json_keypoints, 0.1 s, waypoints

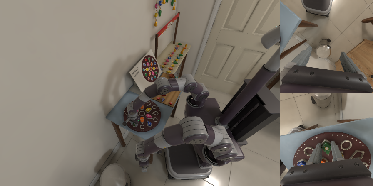R 535 -111 38, 0 0 -100, 85 -53 1, 33. L 466 196 134, 0 0 -100, 0 100 0, 94. Base. Camera 455 405 1030, 2 -65 -76, -100 2 -5
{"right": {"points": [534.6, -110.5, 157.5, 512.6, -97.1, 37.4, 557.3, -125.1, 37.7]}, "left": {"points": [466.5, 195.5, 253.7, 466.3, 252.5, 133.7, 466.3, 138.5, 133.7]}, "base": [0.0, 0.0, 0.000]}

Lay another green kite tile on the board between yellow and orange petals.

{"right": {"points": [533.8, -110.3, 157.5, 509.5, -94.7, 37.3, 560.2, -126.4, 37.8]}, "left": {"points": [466.9, 194.8, 253.6, 466.8, 251.9, 133.6, 466.8, 137.9, 133.6]}, "base": [0.4, 0.2, 0.001]}
